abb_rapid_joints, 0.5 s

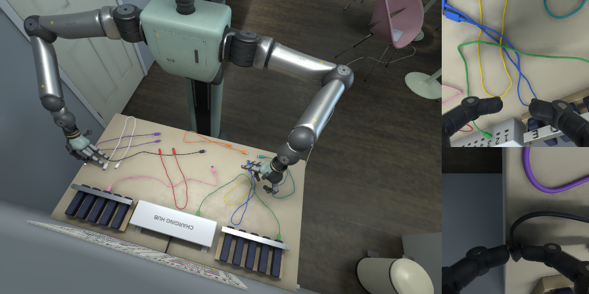R joints 89 73 -123 101 -31 -8 16, 539 -412 6, 41 16 -90, -15 98 11, 10, tips 0 -15 129, 23 100 131, 0 13 131, -23 103 129. L joints 104 85 -109 111 -71 2 -13, 464 439 138, 20 -15 -97, 63 78 1, 25, tips 0 23 129, 23 -103 129, 0 -20 131, -23 -103 129. Torso joints 766. Base. Camera 768 305 966, -46 -8 -89, -26 96 5
T_ROB_R: MoveAbsJ [89.4,73.1,-123.1,100.8,-30.6,-7.5,15.7], vmax, fine, tool0;
T_ROB_R: g_MoveTo 10.4;
T_ROB_R: Set_thumb [0.0,-15.0,129.1];
T_ROB_R: Set_index [23.0,100.5,131.1];
T_ROB_R: Set_middle [0.0,13.1,130.9];
T_ROB_R: Set_ring [-23.0,102.5,129.3];
T_ROB_L: MoveAbsJ [103.6,84.5,-108.5,110.7,-70.5,2.4,-13.0], vmax, fine, tool0;
T_ROB_L: g_MoveTo 25.1;
T_ROB_L: Set_thumb [0.0,22.6,128.9];
T_ROB_L: Set_index [23.0,-102.6,129.2];
T_ROB_L: Set_middle [0.0,-20.2,130.9];
T_ROB_L: Set_ring [-23.0,-102.6,128.9];
Set_torso [765.7];
Set_base [0.0,0.0,0.0];

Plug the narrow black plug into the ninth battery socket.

T_ROB_R: MoveAbsJ [89.2,73.1,-123.1,100.5,-30.4,-7.4,15.5], vmax, fine, tool0;
T_ROB_R: g_MoveTo 9.1;
T_ROB_R: Set_thumb [0.0,-14.7,129.1];
T_ROB_R: Set_index [23.0,105.5,126.1];
T_ROB_R: Set_middle [0.0,12.6,130.0];
T_ROB_R: Set_ring [-23.0,102.5,129.5];
T_ROB_L: g_MoveTo 25.3;
T_ROB_L: Set_thumb [0.0,22.5,128.9];
T_ROB_L: Set_index [23.0,-102.8,129.1];
T_ROB_L: Set_middle [0.0,-20.3,130.8];
T_ROB_L: Set_ring [-23.0,-103.0,128.5];
Set_base [0.1,-0.2,0.0];
